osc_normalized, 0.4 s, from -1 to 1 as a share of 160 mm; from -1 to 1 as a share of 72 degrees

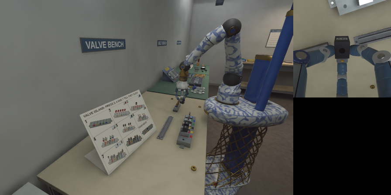R 376 -86 154, 0 -1 -100, 98 22 0, 25, tips 0 -21 146, 18 10 146, -17 10 146. Base. Camera 758 841 565, -12 -92 -38, -99 12 1

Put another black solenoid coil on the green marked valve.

[0.004, 0.646, -0.072, 0.003, -0.004, 0.185, 0.86, 0.000, 0.000, 0.000, 0.001, -0.008, -0.005, 0.000, 0.000, 0.000, 0.000, 0.000, 0.000]
